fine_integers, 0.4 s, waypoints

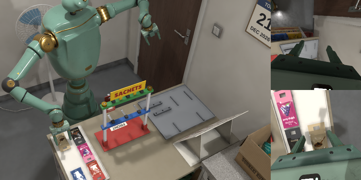R 377 -438 51, 33 -11 -94, -31 -95 0, 75. L 380 416 386, 21 37 -90, 45 78 43, 77. Base. Camera 1314 -998 1543, -43 57 -70, 76 65 7
37725,-43820,5074,29991,-4779,5398,7538,38029,41572,38617,7613,28611,6407,7689,0,0,0

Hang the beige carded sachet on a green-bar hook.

37195,-44079,3976,29922,-5035,5378,7538,38034,41585,38612,7613,28612,6406,7689,-15,-5,4
